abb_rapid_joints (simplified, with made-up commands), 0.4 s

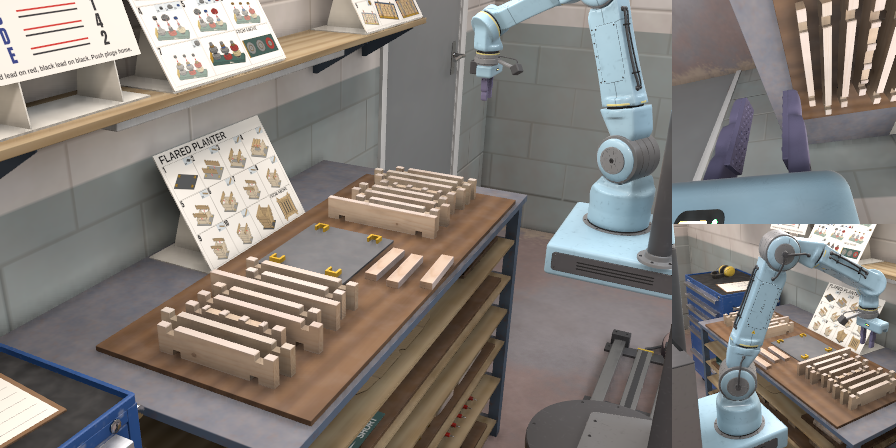R joints 27 13 11 105 -23 73 -35, 470 -131 307, 0 0 -100, 0 100 0, 27. Torso joints 579. Base. Camera -172 1893 795, 44 -81 -39, -88 -48 0
MoveAbsJ [26.7,12.9,10.8,105.4,-23.1,73.0,-35.0], v10, fine, tool0;
g_MoveTo 27.3;
Set_torso [579.1];
Set_base [0.0,0.0,0.0];

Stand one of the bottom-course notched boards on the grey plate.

MoveAbsJ [19.9,20.9,11.8,107.0,-21.9,61.5,-22.1], v300, fine, tool0;
